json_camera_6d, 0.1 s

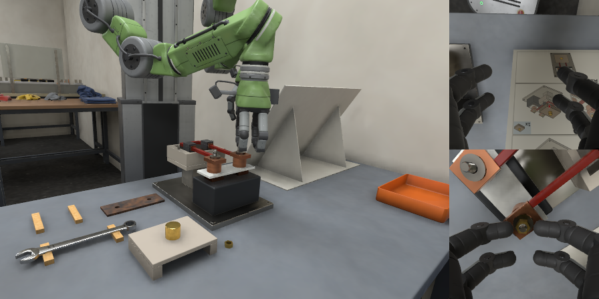R 52 3 595, -5 97 25, -3 -25 97, 19, tips 18 -18 130, 18 17 130, -18 17 130, -18 -17 130. L 72 -100 816, -6 97 25, 78 -11 62, 71, tips 18 44 147, 18 -43 146, -18 -44 147, -18 44 146. Base. Camera 271, 5 -97 -25
{"right": {"position": [0.052, 0.003, 0.595], "rotation": [-0.998, -0.043, -0.038, -0.026, -0.251, 0.968], "gripper": 0.019, "thumb": [0.018, -0.018, 0.130], "index": [0.018, 0.017, 0.130], "middle": [-0.018, 0.017, 0.130], "ring": [-0.018, -0.017, 0.130]}, "left": {"position": [0.072, -0.100, 0.816], "rotation": [-0.627, -0.227, 0.745, 0.777, -0.114, 0.619], "gripper": 0.071, "thumb": [0.018, 0.044, 0.147], "index": [0.018, -0.043, 0.146], "middle": [-0.018, -0.044, 0.147], "ring": [-0.018, 0.044, 0.146]}, "base": [0.000, 0.000, 0.000]}

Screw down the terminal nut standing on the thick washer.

{"right": {"position": [0.050, 0.001, 0.603], "rotation": [-0.861, 0.081, -0.502, -0.506, -0.242, 0.828], "gripper": 0.019, "thumb": [0.018, -0.018, 0.130], "index": [0.018, 0.018, 0.130], "middle": [-0.018, 0.017, 0.130], "ring": [-0.018, -0.017, 0.130]}, "left": {"position": [0.072, -0.100, 0.816], "rotation": [-0.627, -0.227, 0.745, 0.777, -0.114, 0.619], "gripper": 0.072, "thumb": [0.018, 0.044, 0.147], "index": [0.018, -0.044, 0.146], "middle": [-0.018, -0.044, 0.146], "ring": [-0.018, 0.044, 0.146]}, "base": [0.000, 0.000, 0.000]}
